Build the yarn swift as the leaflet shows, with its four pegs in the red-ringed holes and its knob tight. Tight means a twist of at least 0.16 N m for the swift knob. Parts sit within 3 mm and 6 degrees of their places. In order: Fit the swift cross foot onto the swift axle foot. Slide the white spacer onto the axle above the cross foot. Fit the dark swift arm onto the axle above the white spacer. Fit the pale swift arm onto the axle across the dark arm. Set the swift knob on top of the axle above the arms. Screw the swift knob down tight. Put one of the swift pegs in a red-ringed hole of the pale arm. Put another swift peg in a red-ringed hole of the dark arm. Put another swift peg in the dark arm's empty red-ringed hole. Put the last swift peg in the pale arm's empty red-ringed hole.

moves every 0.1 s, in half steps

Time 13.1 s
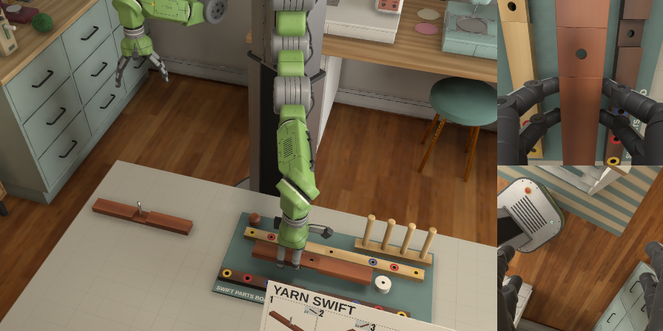C546 R415731577499600494401498483126t518426647i518574647m482574647r482426647e466698628 L525766433500600500471500404034t518525646i518475646m482475646r482525646e526698508

L475468511500512500500
L447466526500524500500
L423478542501534498500
L404486553501542498500
L394488558501548498500
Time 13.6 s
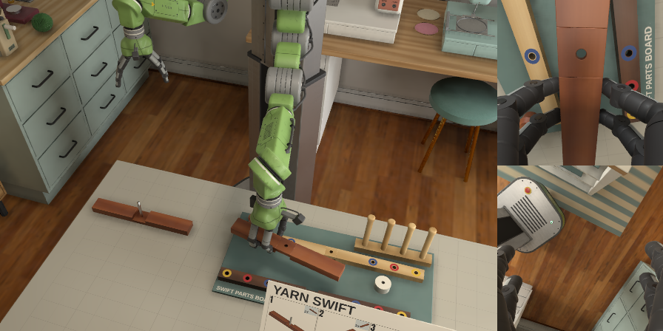C546 R414731577499600494401498483126t518426647i518574647m482574647r482426647e466698628 L508758443500600499446500416034t518525646i518475646m482475646r482525646e522697516

L389490558500550500500
L389490561502550501500
L390492559502550501500
L390492559502550501500e479506535
L389496561502550501500
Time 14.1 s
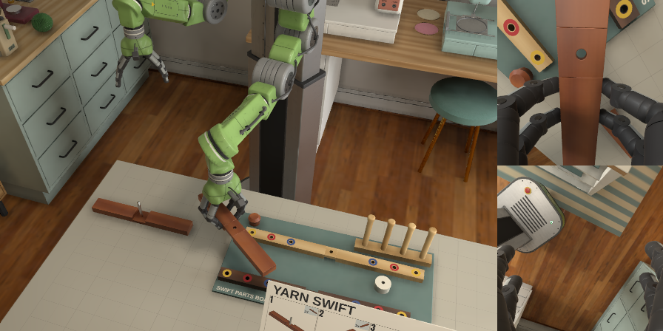C546 R415731577499600494401498483126t518426647i518574647m482574647r482426647e466698628 L479755459500600499415500448034t518525646i518475646m482475646r482525646e515697525

L388500563501550498500
L387502560500550500500
L387506560502550501500
L389508561502550501500
L390508559502550501500
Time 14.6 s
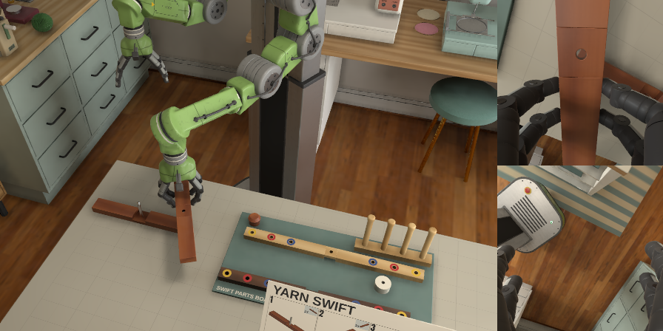C546 R414731577499600494401498483126t518426647i518574647m482574647r482426647e466698628 L453755474501600499401501485034t518525646i518475646m482475646r482525646e506697527

L389508561500550503500
L390508559500550503500
L401512553502544501500
L417520543500536500500
L447530526499524502500
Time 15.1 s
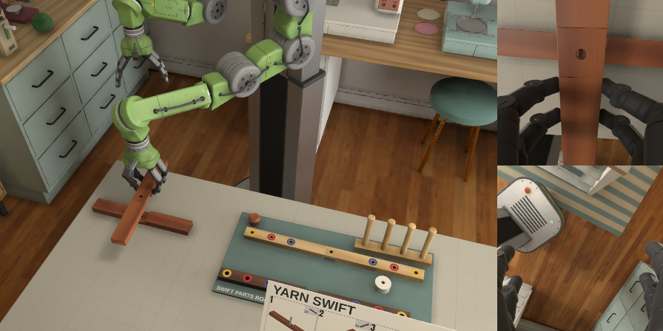C546 R414731577499600494401498483126t518426647i518574647m482574647r482426647e466698628 L426759490501600499404502528034t518525646i518475646m482475646r482525646e492696528

L474536512500512503500
L493528499
hold
L499502494
L500502497
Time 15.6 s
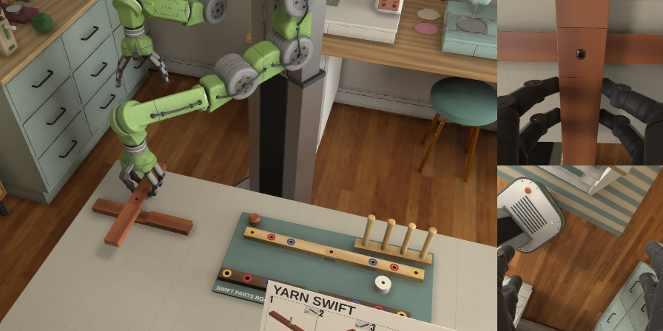C546 R415731577499600494401498483126t518426647i518574647m482574647r482426647e466698628 L424763490500600500405500530034t518525646i518475646m482475646r482525646e490697528

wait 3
L500502497
hold
hold
L500504500
L502506501497502500500
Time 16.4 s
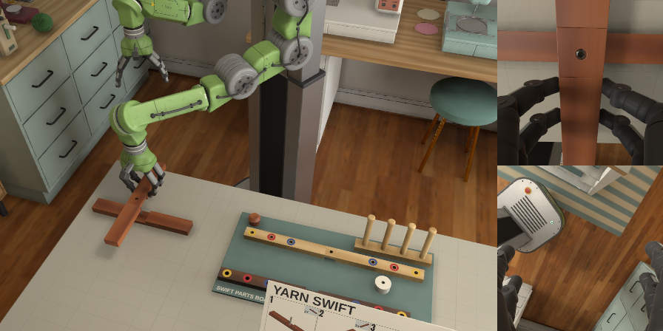C546 R414731577499600494401498483126t518426647i518574647m482574647r482426647e466698628 L424763491500600500405500530034t518525646i518475646m482475646r482525646e490698528

L502508501
L500510500
L500514497
L500516497
L500518497
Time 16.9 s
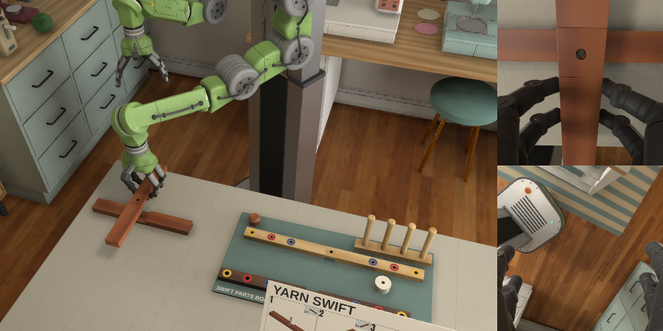C546 R414731577499600494401498483126t518426647i518574647m482574647r482426647e466698628 L424765491500600498405501531034t518525646i518475646m482475646r482525646e491699529

L498522496
L500526497
L500530497
L500534497
L501542498t500481493i500528489m500527489r500473490
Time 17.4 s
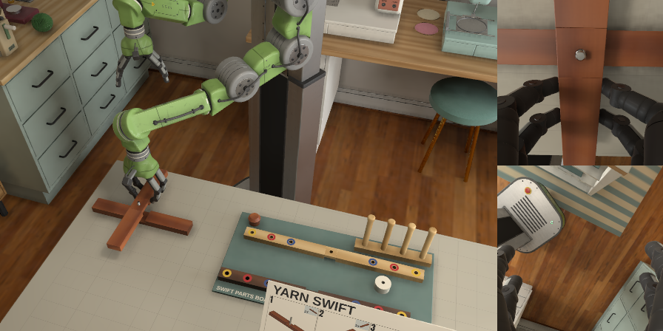C546 R415731577499600494401498483126t518426647i518574647m482574647r482426647e466698628 L425772491500600498405501531034t519525646i518475646m482475646r482525646e491701528

L498532496
L500526497
L498518499
L497512500
L497510500
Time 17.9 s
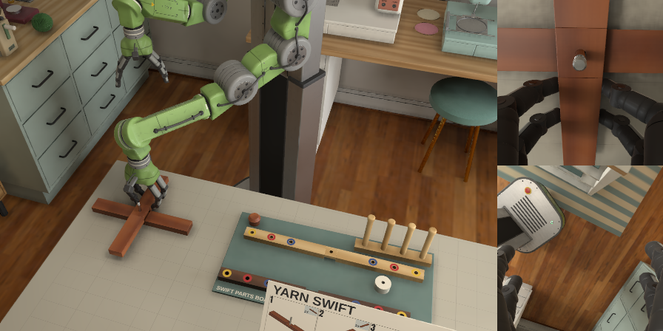C546 R414731577499600494401498483126t518426647i518574647m482574647r482426647e466698628 L424777491500600498405501531034t519525646i518475646m482475646r482525646e490703528

L498510499
L501508498
L503506497
L504504495
L505502494
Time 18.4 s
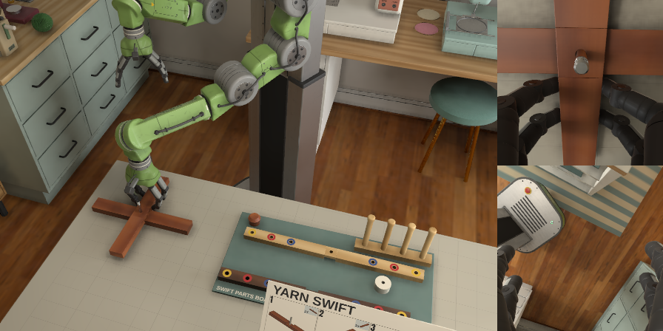C546 R414731577499600494401498483126t518426647i518574647m482574647r482426647e466698628 L424779492500600498405501531034t519525646i518475646m482475646r482525646e490703528

L501502493
L496502492
L494502495
L493504496
L494504501
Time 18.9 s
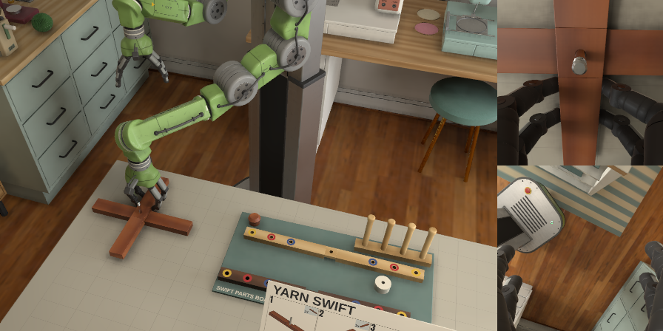C546 R415731577499600494401498483126t518426647i518574647m482574647r482426647e466698628 L424779491500600498405501531034t519525646i518475646m482475646r482525646e490703528

L499506502
L503510500
L504514498
hold
L501506496
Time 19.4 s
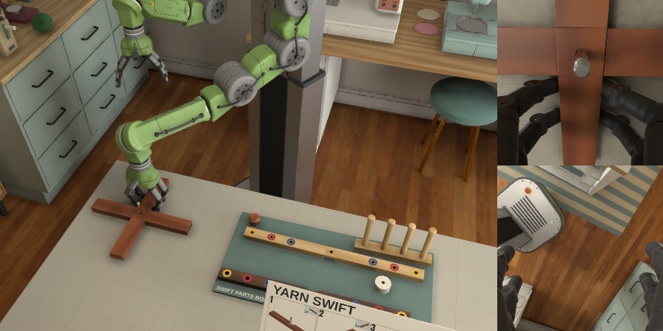C546 R414731577499600494401498483126t518426647i518574647m482574647r482426647e466698628 L424780491500600498405501531034t519525646i518475646m482475646r482525646e490704528

hold
hold
hold
L500504497500500500500t500488496i500516495m500516495r500484495
Lt500499500i500502500m500502500r500498500
Lt500501500i500499500m500499500r500501500
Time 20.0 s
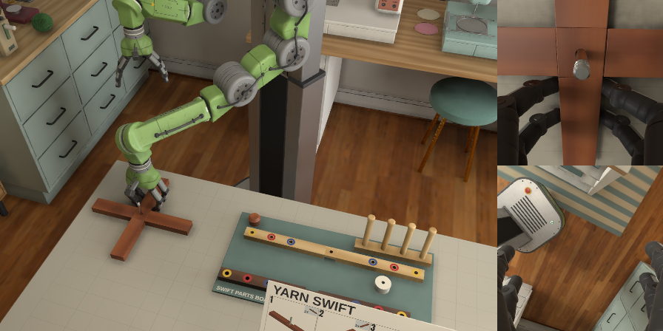C546 R414731577499600494401498483126t518426647i518574647m482574647r482426647e466698628 L424780491500600499405500531034t519525646i518474646m482475646r482525646e490704528

Lt500501500i500499500m500499500r500501500
Lt500502500i500499500m500499500r500502500
Lt500502500i500498500m500498500r500502500
Lt500507500i500493500m500493500r500507500
Li500494500r500506500
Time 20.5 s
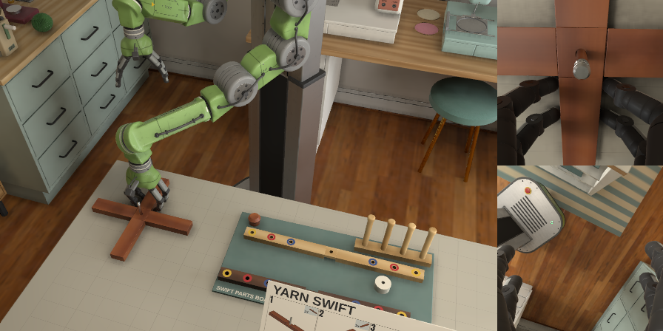C546 R414731577499600494401498483126t518426647i518574647m482574647r482426647e466698628 L424780491500600499405501531046t519531647i518469647m482469646r482531646e490704528

hold
hold
hold
hold
L498478496t500501500i500499500m500499500r500501500
L498450493499500502500
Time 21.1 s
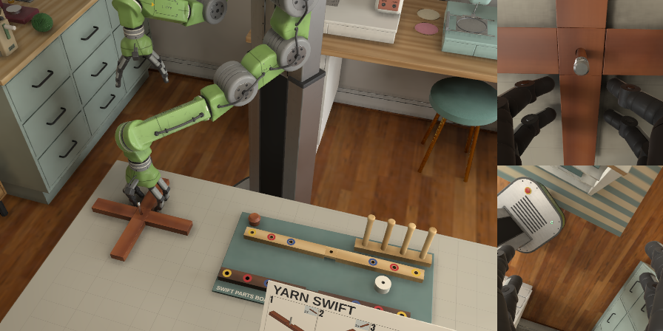C546 R414731577499600494401498483126t518426647i518574647m482574647r482426647e466698628 L424777491500600498405500531052t519534647i518466647m482466646r482534646e490703528

L497432479493498512500
Re507502504 L497432463485494521500i500499500e543492520
L502430439475490534500
L509430421469486540500
L526438410468482541500
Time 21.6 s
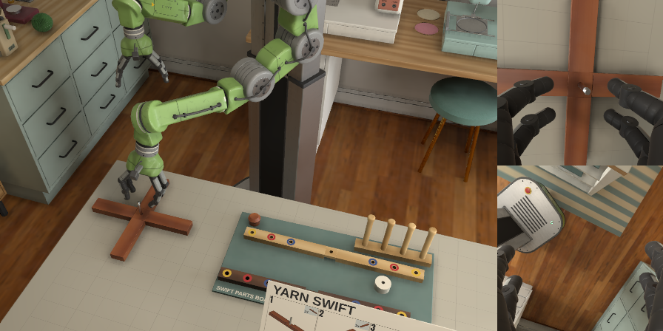C546 R414731577499600494401498483126t518426647i518574647m482574647r482426647e466698628 L424760480479596482405484526053t519535647i518465647m482466646r482535646e501703532

L539444400469480540500
L558454397473478532500
L572464398477476525500
L586476403482474516500
L597486406485474511500
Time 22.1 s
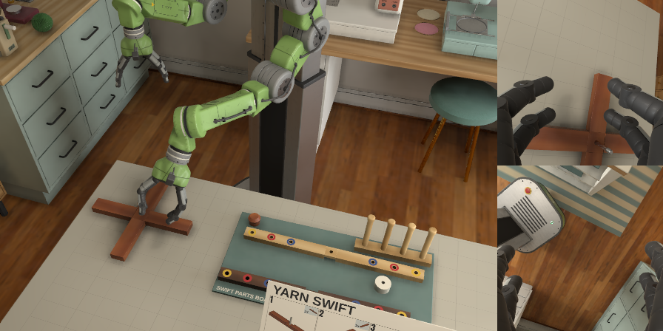C546 R414731577499600494401498483126t518426647i518574647m482574647r482426647e466698628 L442747452463580454408464512053t519535647i518465647m482466646r482535646e515708536

L602492413488474505500
L608498418492474501500
L611504423493474496500
L613506427494474495500
L615510432495474493500
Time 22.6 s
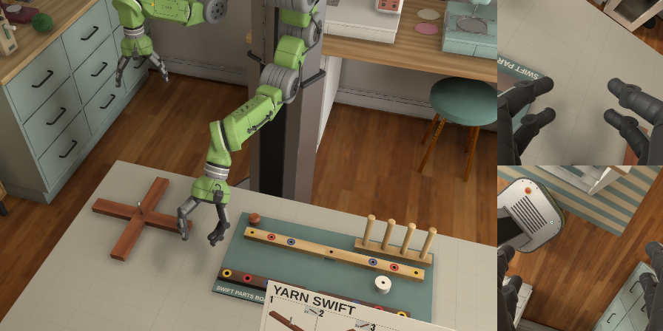C546 R415731577499600494401498483126t518426647i518574647m482574647r482426647e466698628 L468746435472577442407463496053t519535647i518465647m482466646r482535646e520710537

L619512435495474493500
L620516441495476493500
L621516445495476493500
L623516449495474493500
L625514456496474492500
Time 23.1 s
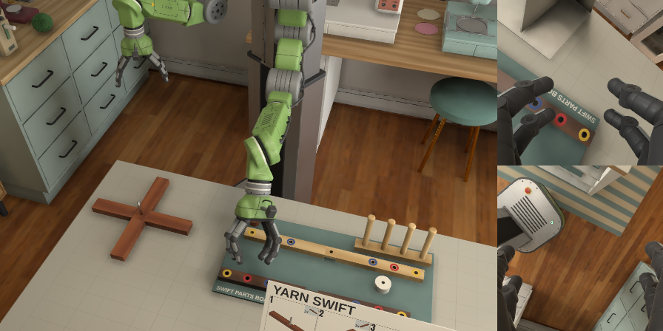C546 R415731577499600494401498483126t518426647i518574647m482574647r482426647e466698628 L499748420489575434409467477053t519535647i518465647m482466646r482535646e523711534

L628516466499474492500
L630516473499472492500
L632518483501472490500
L631518493503472487500
L629516501507470485500
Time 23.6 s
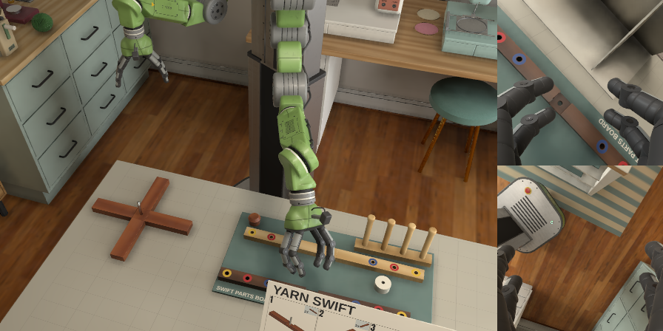C546 R415731577499600494401498483126t518426647i518574647m482574647r482426647e466698628 L534751416510575434414473456053t519535647i518465647m482466646r482535646e527712531

L629520508508468484500
L626524514508468481500
L626526517509468476500
L618532521511468475500
L605536518509472476500
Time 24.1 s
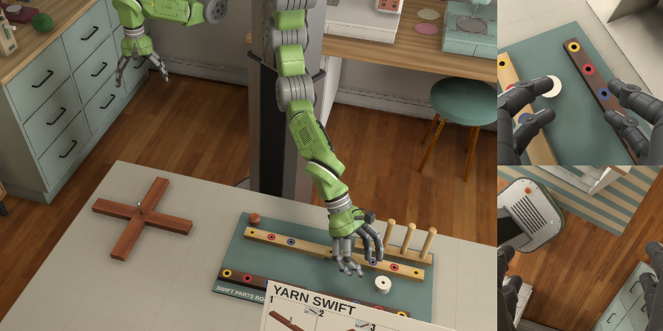C546 R415731577499600494401498483126t518426647i518574647m482574647r482426647e466698628 L570757421542575448428493431053t519535647i518465647m482465646r482535646e530712528

L579542509507480482500
L554540501503486487500
L525528498
L508512496503498497500
hold
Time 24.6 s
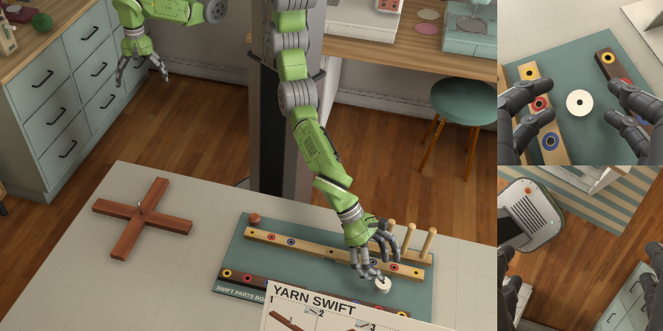C546 R415731577499600494401498483126t518426647i518574647m482574647r482426647e466698628 L580763423551573454433500425053t519535647i518465647m482465646r482535646e532713525

hold
L506524490
L514542483
L518550481
L515544482498500499500
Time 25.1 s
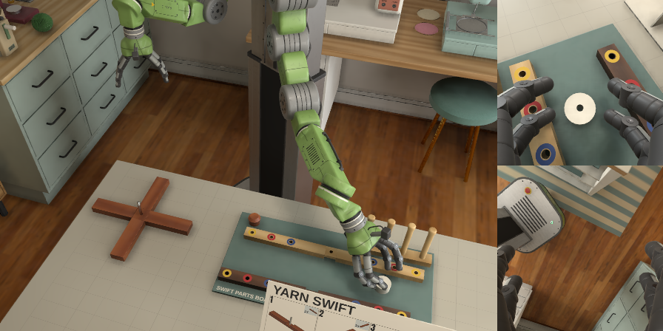C546 R414731577499600494401498483126t518426647i518574647m482574647r482426647e466698628 L582769421551573454433500425053t519535647i518465647m482465646r482535646e533714522

L512538486
L508530491
L504516493
L501510496
hold
Lm500498501
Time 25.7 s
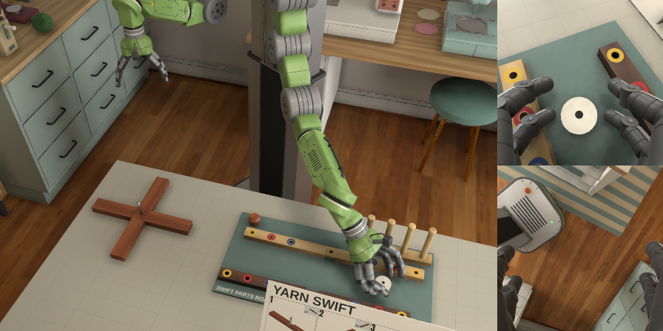C546 R414731577499600494401498483126t518426647i518574647m482574647r482426647e466698628 L584774419552572454433500425053t519535647i518465647m482466646r482535646e534714519

hold
L501508498502498501500
hold
Lm500497500
L501508498
hold
Lm500496501
Lm500499500r500492500
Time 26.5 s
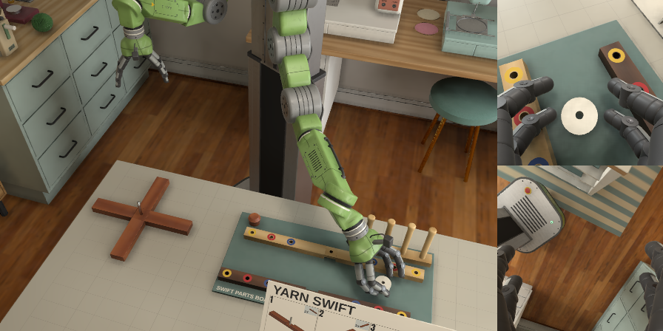C546 R414731577499600494401498483126t518426647i518574647m482574647r482426647e466698628 L584774419552572455434500425053t519535647i518465647m482467646r482534646e534714518

Lm500510500r500490500
Lm500509501r500490500
Lr500493500
Lm500504501r500495500
Lm500505500r500494500
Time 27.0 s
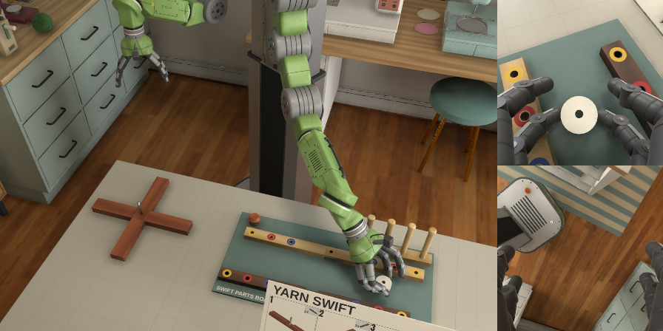C546 R415731577499600494401498483126t518426647i518574647m482574647r482426647e466698628 L584774419552572455434500425053t519535647i518465647m482474648r482525647e534714519

Lm500506500r500493500
Lm500507500r500492499
Lr500491498
Lm500508499r500490497
Lm500508499
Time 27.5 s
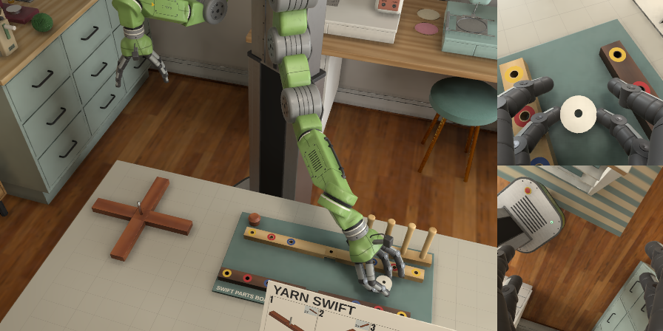C546 R414731577499600494401498483126t518426647i518574647m482574647r482426647e466698628 L584774419552572455434500425053t519535647i518465647m482474649r482523647e534714519

hold
hold
L501482496
L498458496
L480446496500504500500
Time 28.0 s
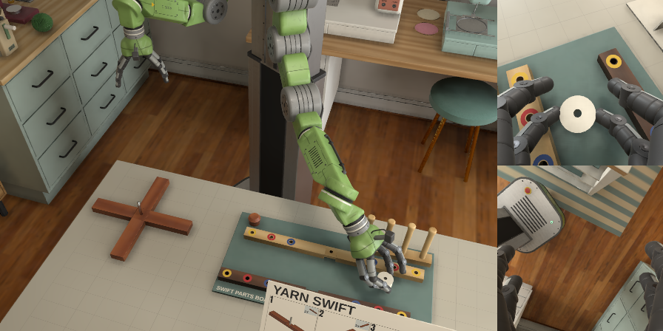C546 R415731577499600494401498483126t518426647i518574647m482574647r482426647e466698628 L584768419552572454434500425053t519535647i518465647m482473650r482522647e534713519

L456454500502508501500
L422464503502514501500
L394470502500520500500
L376478505500522500500
L369482507500524500500
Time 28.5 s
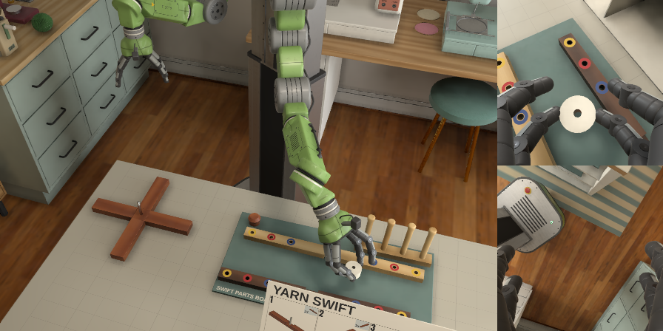C546 R414731577499600494401498483126t518426647i518574647m482574647r482426647e466698628 L559759420544572447423500436053t519535647i518465647m482473650r482522647e528713527

L367484509500524500500
L366484511500526500500
L368486512502526501500
L368488515502526501500
L368486515500526500500
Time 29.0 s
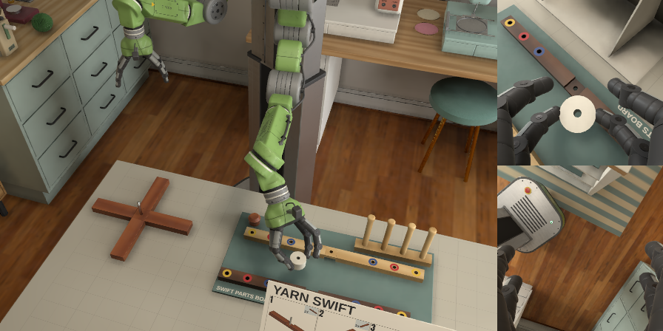C546 R415731577499600494401498483126t518426647i518574647m482574647r482426647e466698628 L525754424532572439411501454053t519535647i518465647m482473650r482522647e524713535

L368490517500528500500
L366488521502528501500
L367490525502528501500
L369492529502530501500
L371496533502532501500
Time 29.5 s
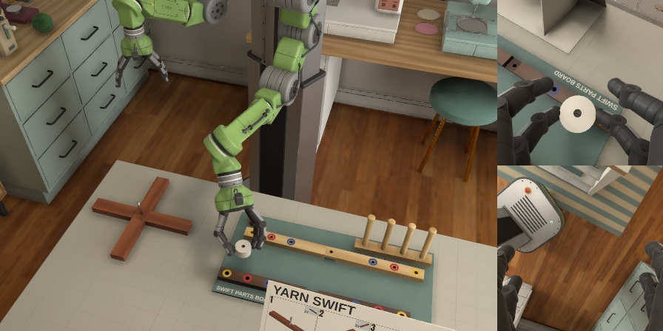C546 R414731577499600494401498483126t518426647i518574647m482574647r482426647e466698628 L491750431516572433403501478053t519535647i518465647m482473650r482522647e520712537

L371496538502532501500
L373496545499534502500
L377498551499538502500
L382502557502540501500
L384502564502540501500
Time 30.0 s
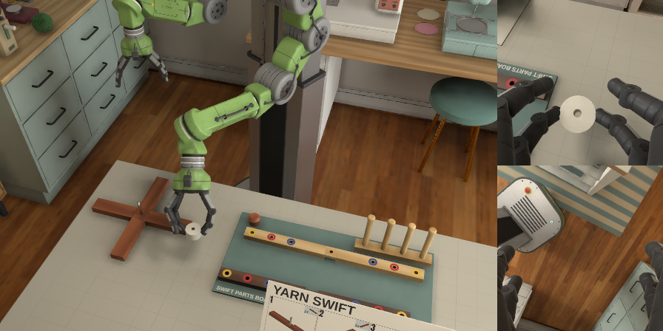C546 R414731577499600494401498483126t518426647i518574647m482574647r482426647e466698628 L459749444495572431400501509053t519535647i518465647m482473650r482522647e517712539

L387502570502542501500
L393504575502544501500
L398504579502546501500
L402504583502548501500
L408508585502550501500
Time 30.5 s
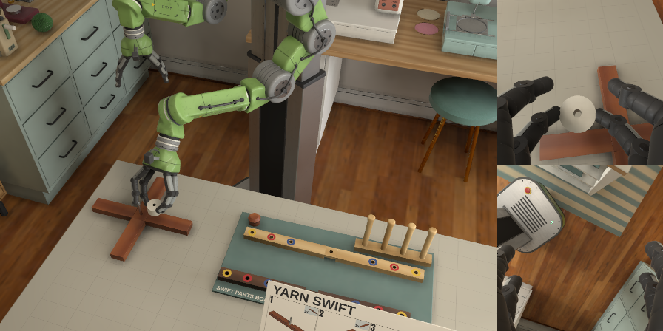C546 R414731577499600494401498483126t518426647i518574647m482574647r482426647e466698628 L432749465469573439411501546053t519535647i518465647m482473650r482522647e516712542

L420514579500546503500
L434524570502540501500
L456534547502526501500
L476540522500514500500
L492530506500506500500
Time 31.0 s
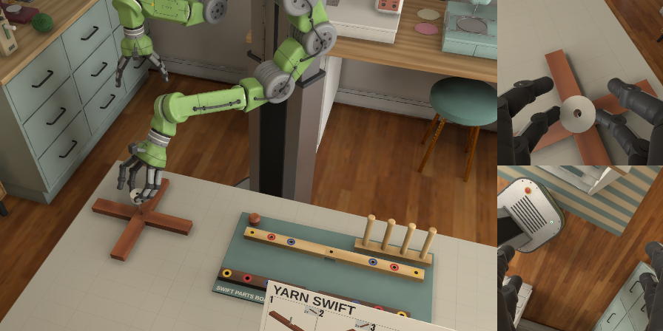C546 R414731577499600494401498483126t518426647i518574647m482574647r482426647e466698628 L420755478455572448425501566053t519535647i518465647m482473650r482522647e516713544

hold
hold
hold
hold
L495506493498500499500
L494510492498500496500
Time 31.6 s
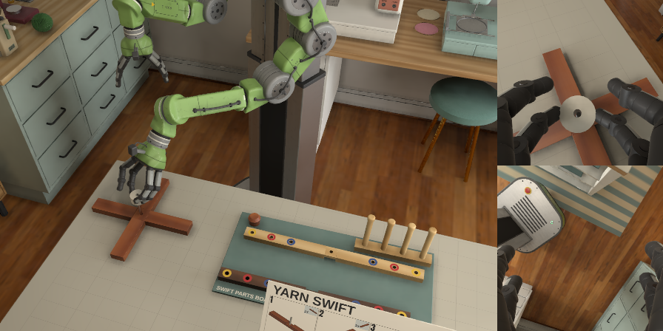C546 R415731577499600494401498483126t518426647i518574647m482574647r482426647e466698628 L419756478455572448425501566053t519535647i518465647m482473650r482522647e516714544

L494512495
L498512496
L500514497
L500516497
L500520497
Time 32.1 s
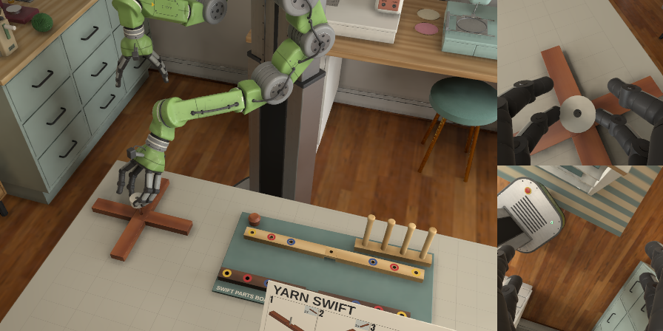C546 R415731577499600494401498483126t518426647i518574647m482574647r482426647e466698628 L419759478456573447425503566053t519535647i518465647m482473650r482522647e515714543

L500524497
L500528497
L500532497
L500534497
L500534497
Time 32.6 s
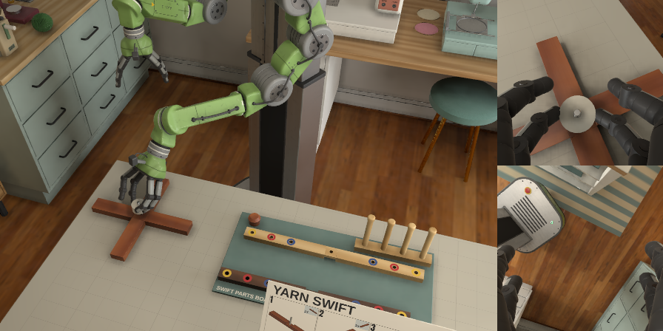C546 R414731577499600494401498483126t518426647i518574647m482574647r482426647e466698628 L419766478456573447425503566053t519535647i518465647m482473650r482522647e515716543

L500530497
L501528496
L501522496
L500516497
L500510497
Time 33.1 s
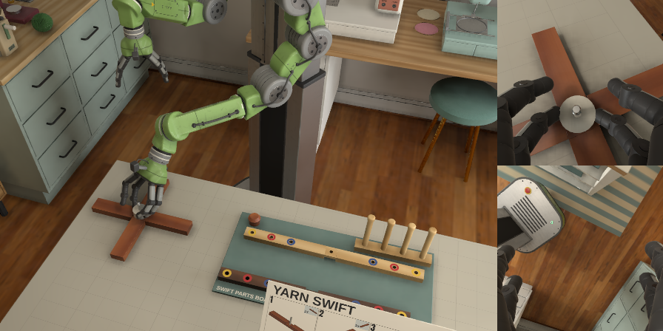C546 R414731577499600494401498483126t518426647i518574647m482574647r482426647e466698628 L418771478456573447425503566053t519535647i518465647m482473650r482522647e515717543

hold
hold
Lm500489500r500511500
Lm500488500
Lm500487500r500511500
Lm500494499r500511500
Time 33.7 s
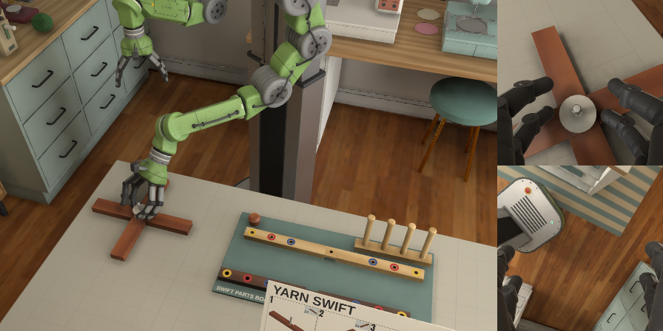C546 R414731577499600494401498483126t518426647i518574647m482574647r482426647e466698628 L419771478456573447425503566053t519535647i518465647m482462650r482532647e515717543

Lm500500498r500506500
Lr500503500
Lm500502498
Lr500499500
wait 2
L504480501
L509456505
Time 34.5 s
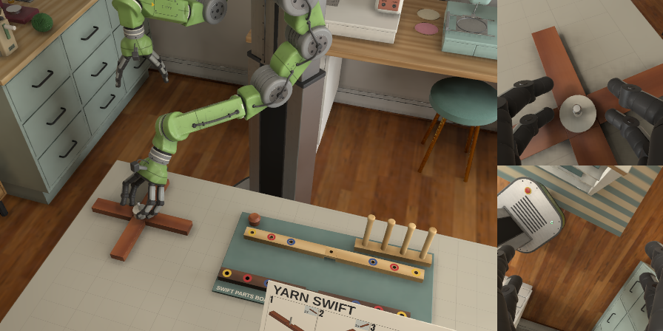C546 R414731577499600494401498483126t518426647i518574647m482574647r482426647e466698628 L419770478456573447425503566053t519535647i518465647m482464647r482536647e515717543

L513440500506494505500
L514436486514486512500
L521440460523474519500
L530452439529464524500
L541466422531458526500
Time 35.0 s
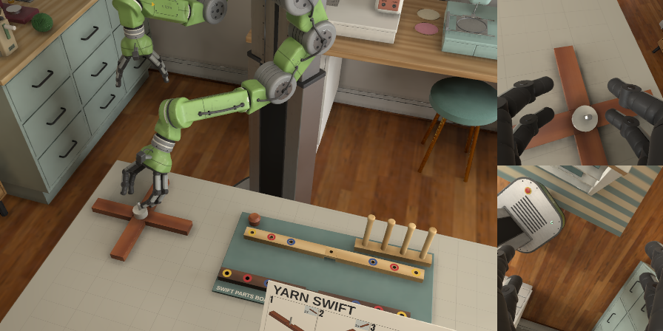C546 R415731577499600494401498483126t518426647i518574647m482574647r482426647e466698628 L424754473455574450416484552053t519535647i518465647m482464647r482536647e517714543

L553476414529456522500
L567484410523456519500
L577492411520454517500
L586500416515454513500
L591504417511454512500
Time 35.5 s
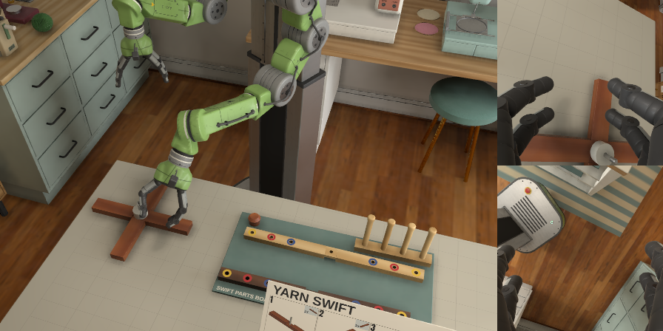C546 R414731577499600494401498483126t518426647i518574647m482574647r482426647e466698628 L440750454460577450409463515053t519535647i518465647m482464647r482536647e517713538

L597508422508456512500
L602512428507456511500
L607516438508454509500
L609516445512452510500
L608516452518454510500
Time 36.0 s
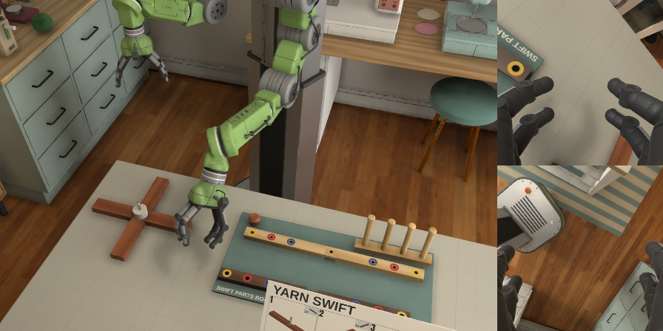C546 R414731577499600494401498483126t518426647i518574647m482574647r482426647e466698628 L469752435475578443417452472053t519535647i518465647m482464647r482536647e520714536

L607516456524454509500
L604514459529454509500
L602512463533456507500
L599512463537458505500
Re506502505 L596516463541458503500e505460426
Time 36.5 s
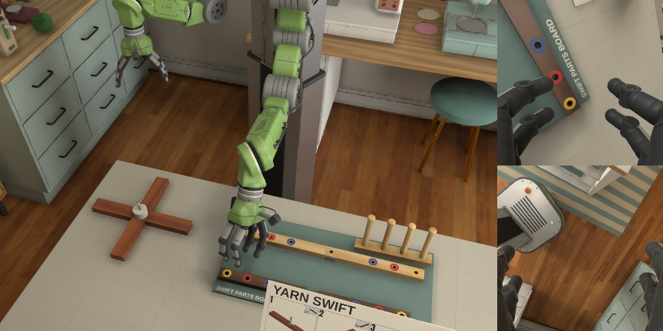C546 R414731577499600494401498483126t518426647i518574647m482574647r482426647e466698628 L496755426488590458440460431053t519535647i518465647m482464647r482536647e521710525

L595518462544460500500
L592520462545462496500
L588526464542466493500
L578530463538470492500
L557536472529478493500
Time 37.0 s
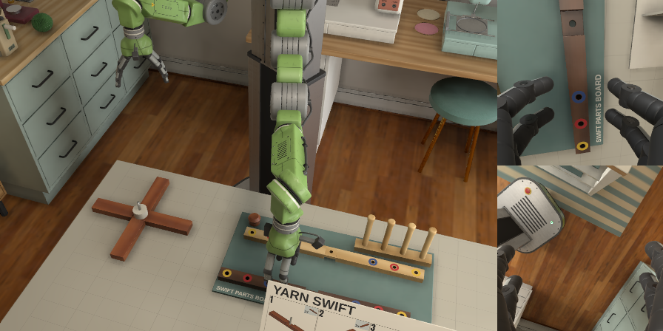C546 R414731577499600494401498483126t518426647i518574647m482574647r482426647e466698628 L520761419498600492466491406053t519535647i518465647m482464647r482536647e524698499

L534536481518486494500
L516526490
L505512494
L498504496500500500500
L498504496
